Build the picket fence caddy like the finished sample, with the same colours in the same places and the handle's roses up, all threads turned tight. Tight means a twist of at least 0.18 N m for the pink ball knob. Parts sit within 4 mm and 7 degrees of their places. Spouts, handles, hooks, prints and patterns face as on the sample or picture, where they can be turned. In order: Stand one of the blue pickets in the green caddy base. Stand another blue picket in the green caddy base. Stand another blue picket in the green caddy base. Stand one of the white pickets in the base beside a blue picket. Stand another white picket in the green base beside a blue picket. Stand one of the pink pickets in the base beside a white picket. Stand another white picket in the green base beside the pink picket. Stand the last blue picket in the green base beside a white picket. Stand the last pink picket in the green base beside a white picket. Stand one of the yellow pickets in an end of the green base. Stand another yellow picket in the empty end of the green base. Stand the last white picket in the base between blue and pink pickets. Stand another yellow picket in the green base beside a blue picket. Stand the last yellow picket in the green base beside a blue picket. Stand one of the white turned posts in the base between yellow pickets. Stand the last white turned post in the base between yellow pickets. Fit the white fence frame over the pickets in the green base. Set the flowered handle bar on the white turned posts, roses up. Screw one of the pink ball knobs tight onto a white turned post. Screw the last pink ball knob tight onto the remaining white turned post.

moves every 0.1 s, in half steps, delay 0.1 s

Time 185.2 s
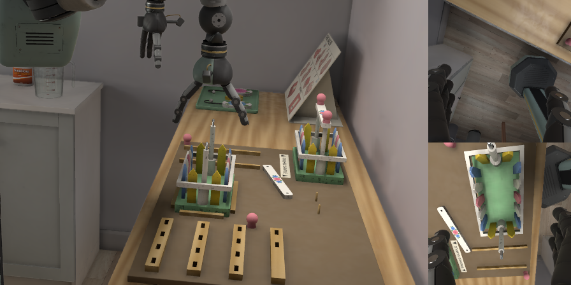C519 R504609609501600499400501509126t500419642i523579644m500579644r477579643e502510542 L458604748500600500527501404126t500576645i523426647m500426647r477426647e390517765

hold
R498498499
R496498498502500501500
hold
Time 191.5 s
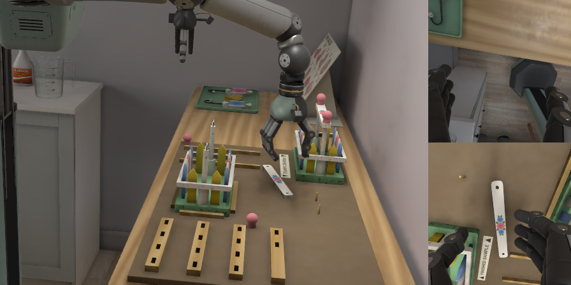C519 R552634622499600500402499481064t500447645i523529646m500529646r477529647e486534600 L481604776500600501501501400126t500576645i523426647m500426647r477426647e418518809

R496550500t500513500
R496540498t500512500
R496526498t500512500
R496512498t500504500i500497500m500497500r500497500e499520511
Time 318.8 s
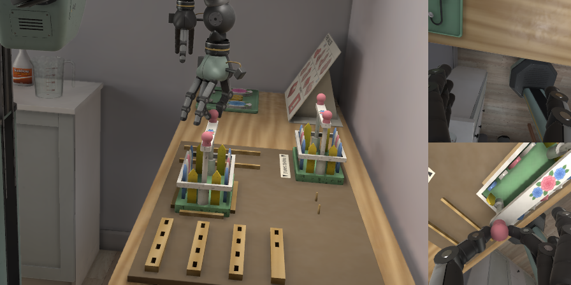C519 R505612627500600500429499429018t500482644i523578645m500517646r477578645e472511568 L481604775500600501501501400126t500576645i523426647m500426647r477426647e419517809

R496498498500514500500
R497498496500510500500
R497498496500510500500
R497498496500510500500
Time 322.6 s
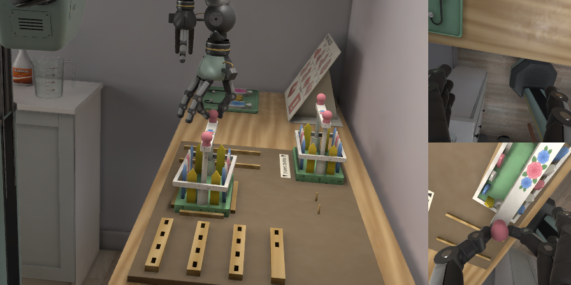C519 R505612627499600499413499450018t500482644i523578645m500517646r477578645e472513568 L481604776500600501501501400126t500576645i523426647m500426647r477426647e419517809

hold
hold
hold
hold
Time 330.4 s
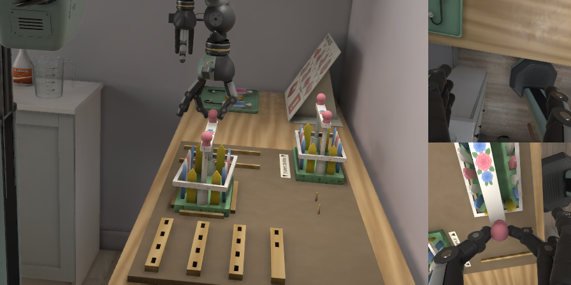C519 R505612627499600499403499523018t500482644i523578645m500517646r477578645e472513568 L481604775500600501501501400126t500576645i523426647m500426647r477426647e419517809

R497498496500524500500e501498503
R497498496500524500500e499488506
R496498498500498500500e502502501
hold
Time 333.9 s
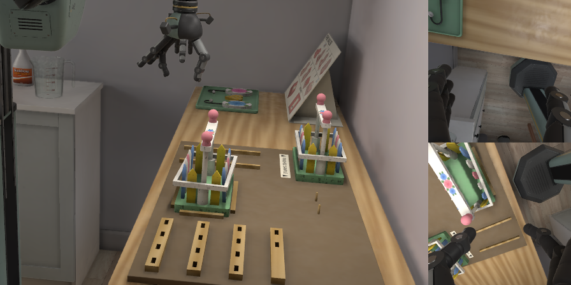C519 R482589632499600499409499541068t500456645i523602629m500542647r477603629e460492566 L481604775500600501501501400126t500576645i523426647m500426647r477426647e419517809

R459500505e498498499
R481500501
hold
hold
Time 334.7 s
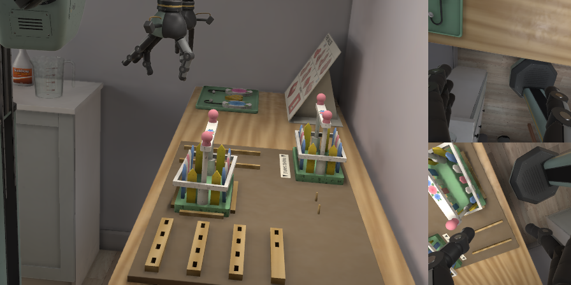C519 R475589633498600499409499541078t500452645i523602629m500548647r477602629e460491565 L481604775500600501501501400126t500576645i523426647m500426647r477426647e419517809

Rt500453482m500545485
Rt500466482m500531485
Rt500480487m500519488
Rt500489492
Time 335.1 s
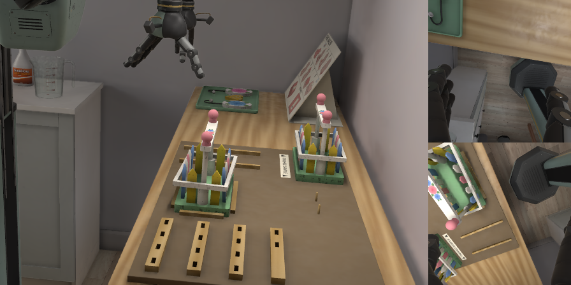C519 R475589633498600499409499541126t500407632i523598633m500595634r477598633e460492565 L481604775500600501501501400126t500576645i523426647m500426647r477426647e419517809

Rt500491493
Rt500493494
Rt500505504i500503497m500499501r500503497
R507506492500498500500t500512510i500499499m500495503r500499499
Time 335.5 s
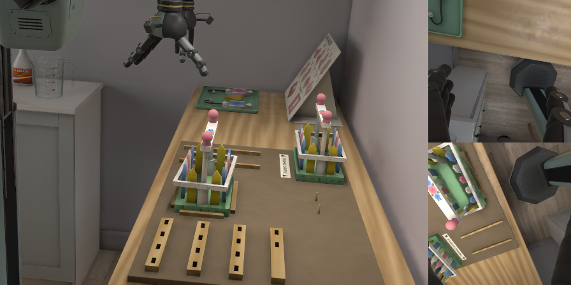C519 R475589633498600499409499541126t500398626i523598633m500602629r477598633e460492565 L481604775500600501501501400126t500576645i523426647m500426647r477426647e419517809

R520516481500494500500t500513510i500495501m500491505r500495501
R537538466501486498500t500512509i500493503m500489507r500492503
R552560456501482498500t500511508i500493502m500488508
R560574449501480498500t500510507i500496501m500488508r500496501
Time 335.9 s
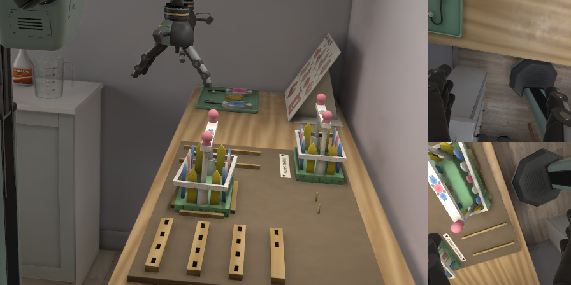C519 R481595628499600500406499534126t500411636i523591637m500592635r477590637e460495563 L481604776500600500501501400126t500576645i523426647m500426647r477426647e419517809

R559576450501480498500t500504503i500494503m500490507r500495503e516542488
R558576450499478497500t500504503i500494504m500494504r500495504
R557574451499480497500t500502501m500495503r500495503
R552580456501482498500i500496503r500495503e517564489
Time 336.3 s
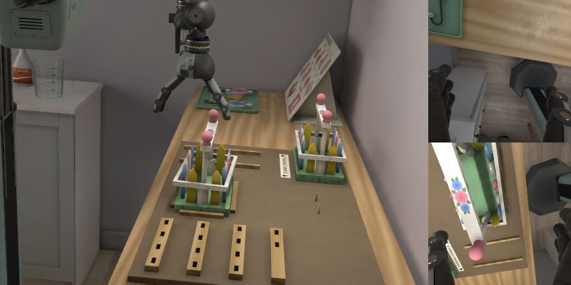C519 R495611618499600500402499519126t500417641i523585640m500582642r477585640e464504560 L481604775500600501501501400126t500576645i523426647m500426647r477426647e419517809

R545584461501484498500i500495503r500494503e518568492
R525568475499490497500t500504502i500499501r500499501
R509544489499496497500t500499499i500499500
R501522498t500499500i500498501r500498501
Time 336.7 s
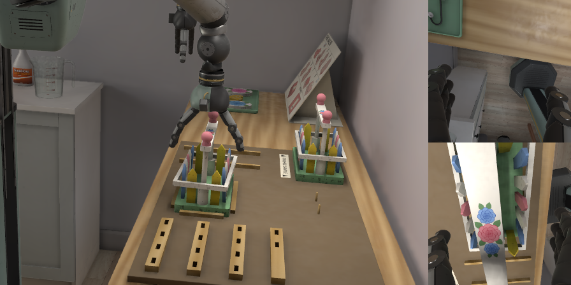C519 R503628612500600500400500509126t500420642i523581643m500579644r477581642e467516559 L481604775500600501501501400126t500576645i523426647m500426647r477426647e419517809

R497506501t500503501i500496501m500497501
Rt500499500i500501500m500499500r500499500
Rt500502501i500501500
Rt500506503i500499501m500498501r500498501
R498502499t500499500i500499501m500501500r500500501
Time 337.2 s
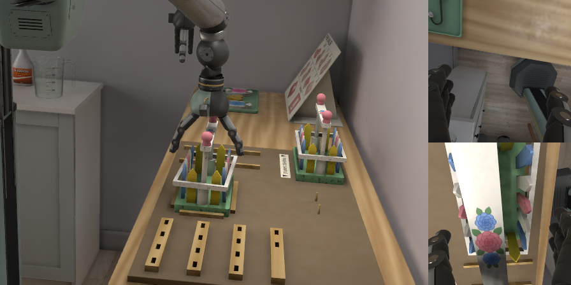C519 R503629612500600500400500509126t500420642i523580643m500578644r477580643e468518559 L481604775500600501501501400126t500576645i523426647m500426647r477426647e419517809

R500506500500498500500t500498499r500499501
R500510500
R501512498e504520497
R501510498e504524497
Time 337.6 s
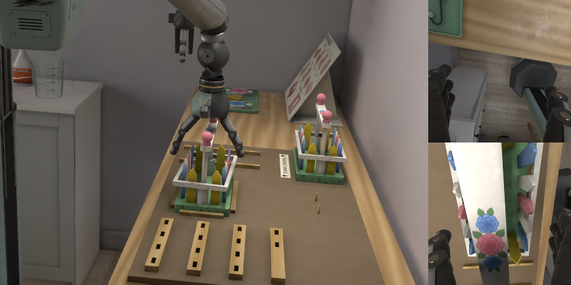C519 R503631612500600500400500509126t500420643i523580644m500579644r477579644e469519560 L481604775500600501501501400126t500576645i523426647m500426647r477426647e419517809

R499510497e502520496
R498510499500498500500e503514499
R498508499
R498508499
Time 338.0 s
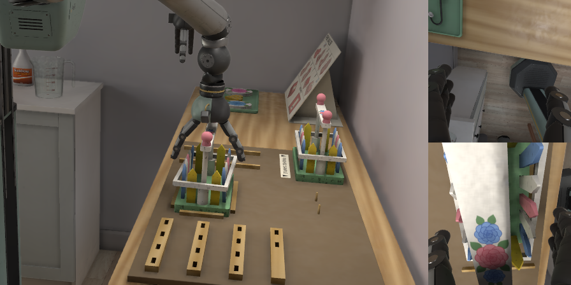C519 R504633612500600500400500508126t500419642i523580644m500579644r477579644e469523559 L481604775500600501501501400126t500576645i523426647m500426647r477426647e419517809

R498510499
R498510499
R498508499
R496508498
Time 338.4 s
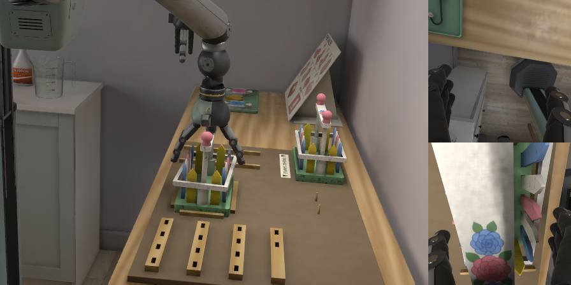C519 R504636612500600500400500508126t500419642i523580644m500579644r477579644e469525559 L481604775500600501501501400126t500576645i523426647m500426647r477426647e419517809

R496510498
hold
hold
hold
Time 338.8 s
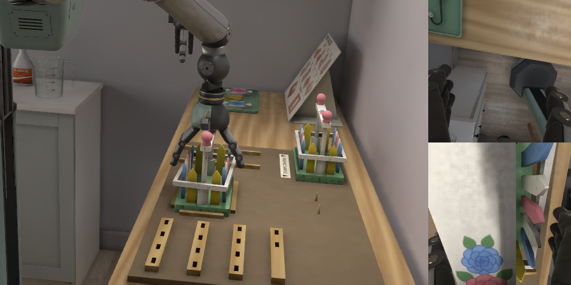C519 R504638612500600500400500508126t500419642i523579644m500579644r477579644e470526559 L481604775500600501501501400126t500576645i523426647m500426647r477426647e419517809

Rt500504502i500496502m500498501r500498501
Rt500506503i500493503m500494503r500495503
Rm500491503r500491503
Ri500495501m500496502r500493502
Ri500495501m500497501r500497501
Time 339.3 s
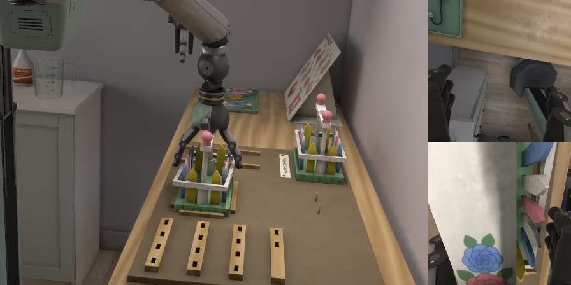C519 R504637612500600500400500508126t500424644i523574646m500572646r477573646e470526559 L481604775500600501501501400126t500576645i523426647m500426647r477426647e419517809

Rt500502500i500496500m500497500r500497500
Rt500503500
Rt500503500
Rt500501501
Rt500504502i500497501m500499501r500498501
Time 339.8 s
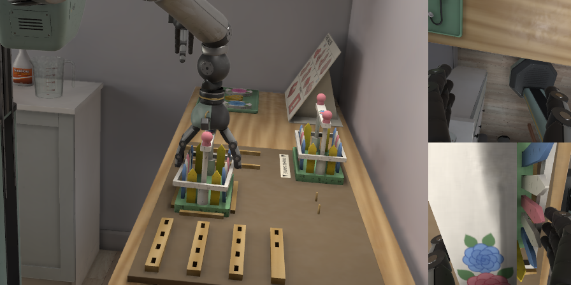C519 R504637612500600500400500508124t500427645i523569647m500569647r477568647e470526559 L481604775500600501501501400126t500576645i523426647m500426647r477426647e419517809

Rt500508503i500495501m500497501r500497501
Rt500510502i500494501m500495501r500495501
Rt500509502
Ri500494502
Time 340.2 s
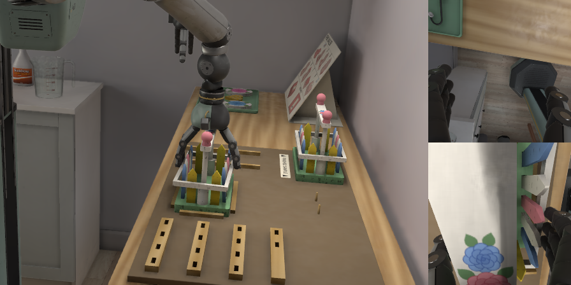C519 R504637612500600500400500508121t500429646i523568646m500567647r477566647e470526559 L481604775500600501501501400126t500576645i523426647m500426647r477426647e419517809

R498500499
Rt500507502r500498501
Rt500506502m500497501
Ri500495501
Rm500498501
Rm500497501
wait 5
R498502499
hold
hold
R498500499
R498500499500498500500
R498500499500494500500
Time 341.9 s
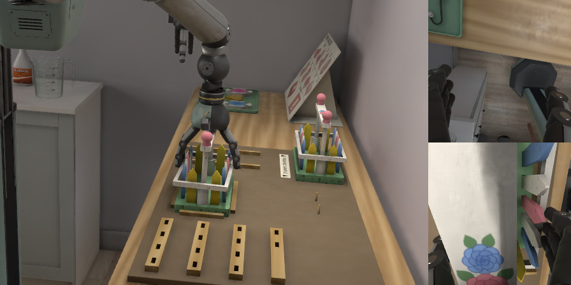C519 R504637612500600500400500507121t500429646i523568647m500567647r477566647e470526559 L481604775500600501501501400126t500576645i523426647m500426647r477426647e419517809

R496500500500494500500
R496500500500494500500
R496500498500494500500
hold
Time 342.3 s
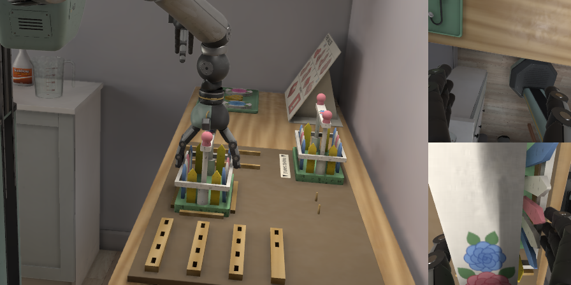C519 R504637612500600500400500503121t500428646i523568647m500567647r477566648e470526560 L481604775500600501501501400126t500576645i523426647m500426647r477426647e419517809

R498500499
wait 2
R498498499t500503501i500498501m500499500r500499500
Rt500499500i500500501m500500501r500500501
Ri500501500m500501500r500501500
R498498499t500499500m500501500r500501500
Rt500499500i500501500m500501500r500501500
R498494499t500499500m500502500r500502500
R498480499t500496498i500505499m500505499r500505499
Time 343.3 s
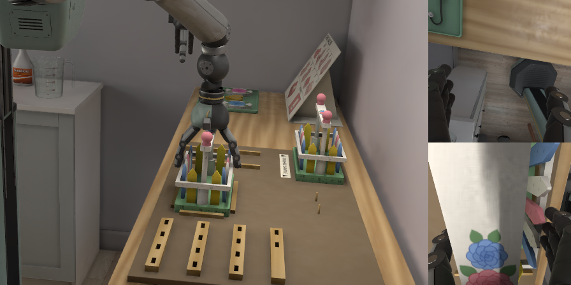C519 R504637612500600500400500502125t500426645i523570647m500569647r477568648e470525560 L481604775500600501501501400126t500576645i523426647m500426647r477426647e419517809

R499462497t500493497i500509497m500509497r500509497
R499430497r500509497
R504402493e479446488
R523396479502502501500e478444490
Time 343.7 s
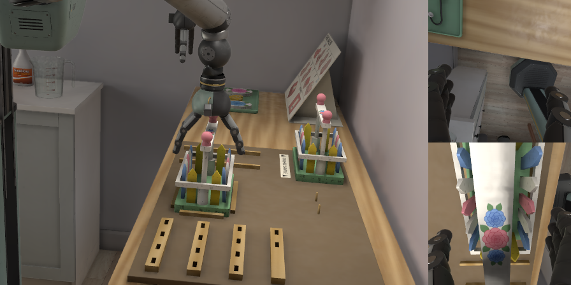C519 R504626612500600500400500502126t500421643i523578644m500577645r477577645e468521558 L481604775500600501501501400126t500576645i523426647m500426647r477426647e419517809

R544410462
R565440444500502500500r500501499
R577468435500502500500
R580494434500504500500
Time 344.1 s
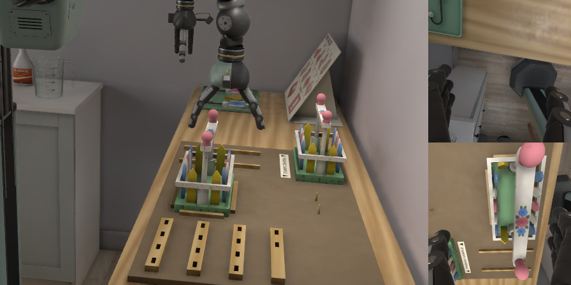C519 R515610603500600500400500503126t500419642i523579644m500578644r477578644e464512556 L481604776500600501501501400126t500576645i523426647m500426647r477426647e419517809

R572516439
R547552460
R521578479
R503572495498500499500
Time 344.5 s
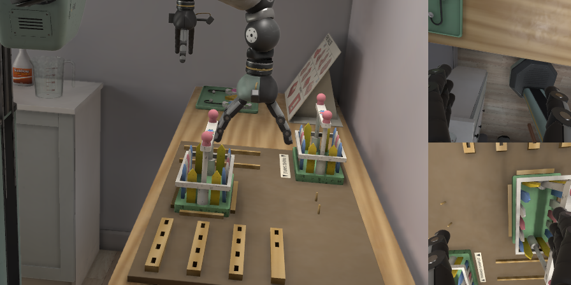C519 R529617593499600501400499505126t500419642i523579644m500578644r477579644e468515560 L481604775500600501501501400126t500576645i523426647m500426647r477426647e419517809

R498550499
R497522501
hold
hold
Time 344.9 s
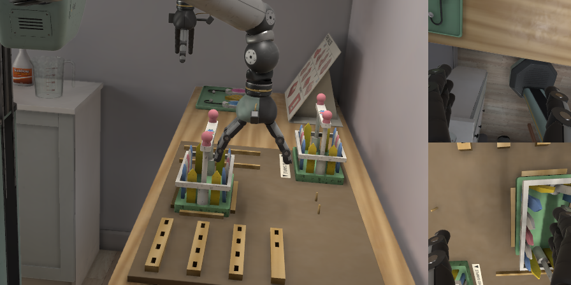C519 R529626592500600500400500505126t500419642i523579644m500578644r477579644e470522561 L481604775500600501501501400126t500576645i523426647m500426647r477426647e419517809

hold
hold
hold
R500510500
R500520500501498498500
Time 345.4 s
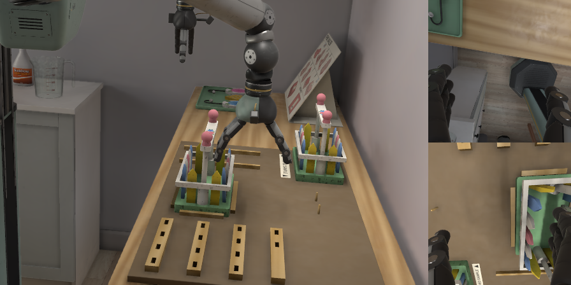C519 R529626592500600500400500505126t500419642i523579644m500578644r477579644e470522561 L481604775500600501501501400126t500576645i523426647m500426647r477426647e419517809

R500526500
R498524499
R498518499
R498512499
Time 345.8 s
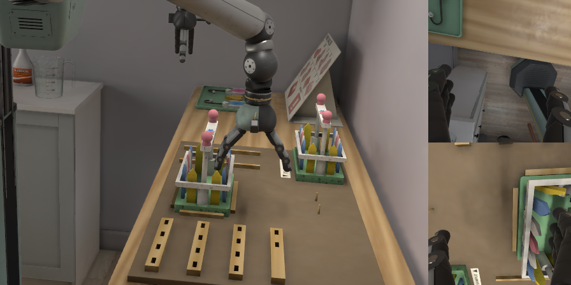C519 R530632593500600500400500504126t500419642i523579644m500578644r477579644e471524561 L481604775500600501501501400126t500576645i523426647m500426647r477426647e419517809

R503506499
R504500500
R504498500
R504498497
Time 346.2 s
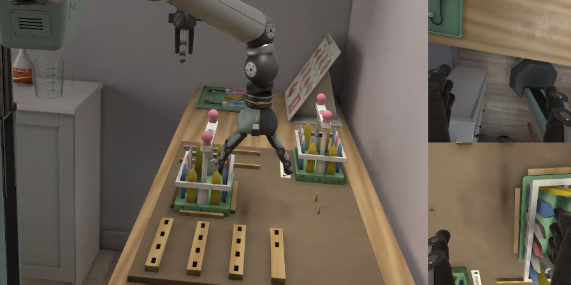C519 R531633593500600500400500504126t500419642i523579644m500578644r477579644e472526562 L481604775500600501501501400126t500576645i523426647m500426647r477426647e419517809

R504498497
R503498499
R501500498
hold
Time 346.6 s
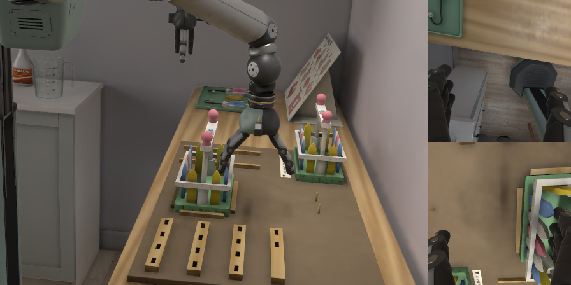C519 R532633593500600500400500504126t500419642i523579644m500578644r477579644e472526563 L481604775500600501501501400126t500576645i523426647m500426647r477426647e419517809

R498498499
R498498499
hold
hold
R496492500
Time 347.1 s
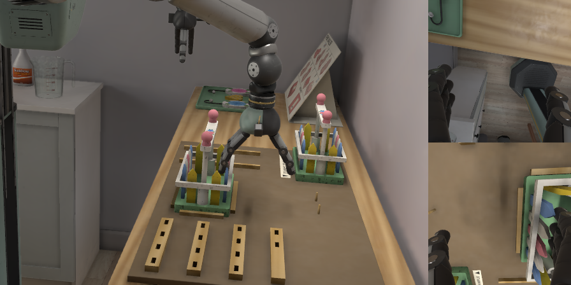C519 R532633593500600500400500504126t500419642i523579644m500578644r477579644e472526563 L481604775500600501501501400126t500576645i523426647m500426647r477426647e419517809

R494484499
R494470499
R498456499
R506440497
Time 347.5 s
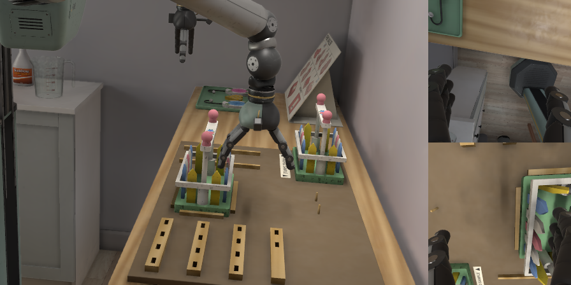C519 R531629593501600500400501504126t500419642i523579644m500578644r477579644e471524562 L481604775500600501501501400126t500576645i523426647m500426647r477426647e419517809

R517426489
R527420472
R533420452
R529428431
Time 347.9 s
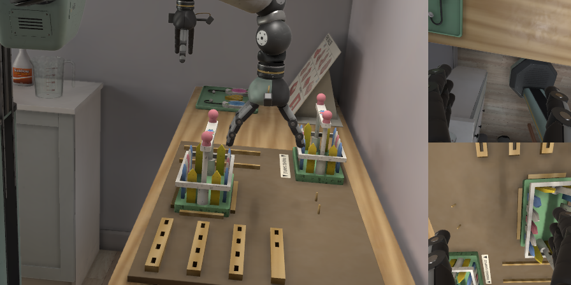C519 R536613589501600500400501504126t500419642i523579644m500578644r477579644e470517562 L481604775500600501501501400126t500576645i523426647m500426647r477426647e419517809

R520438418
R511454414e495478504
R504470422e496486503
R500482438
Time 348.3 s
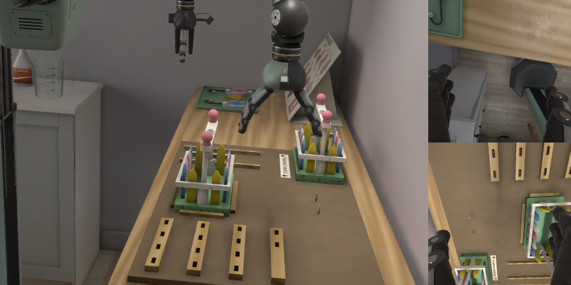C519 R541602572500600501400500504126t500419642i523579644m500578644r477579644e469512563 L481604775500600501501501400126t500576645i523426647m500426647r477426647e419517809

R496492457
R497496480
hold
hold
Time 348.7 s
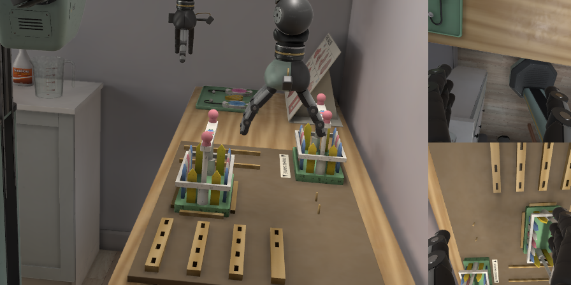C519 R541600564500600501400500504126t500419642i523579644m500578644r477579644e468511562 L481604775500600501501501400126t500576645i523426647m500426647r477426647e419517809

hold
hold
hold
hold
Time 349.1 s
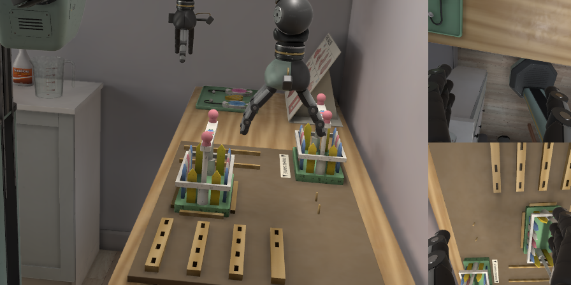C519 R541600564500600500400500504126t500419642i523579644m500578644r477579644e468511562 L481604775500600501501501400126t500576645i523426647m500426647r477426647e419517809

hold
hold
hold
hold
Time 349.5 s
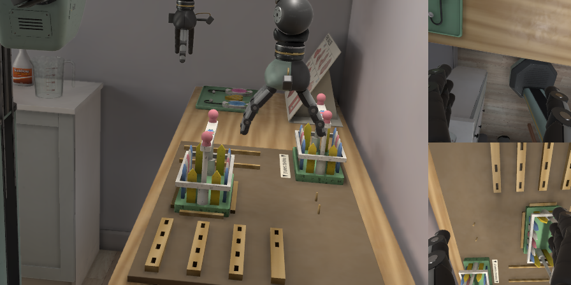C519 R541600564500600500400500504126t500419642i523579644m500578644r477579644e468511562 L481604775500600501501501400126t500576645i523426647m500426647r477426647e419517809

R496498498
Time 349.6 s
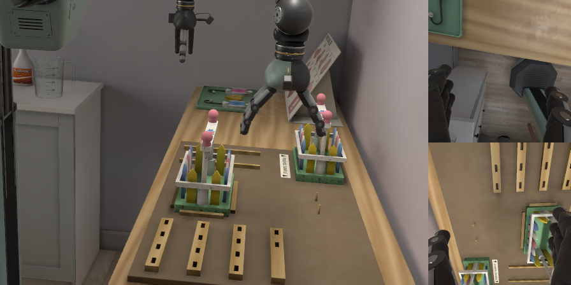C519 R541600564500600500400500504126t500419642i523579644m500578644r477579644e468511562 L481604775500600501501501400126t500576645i523426647m500426647r477426647e419517809

done
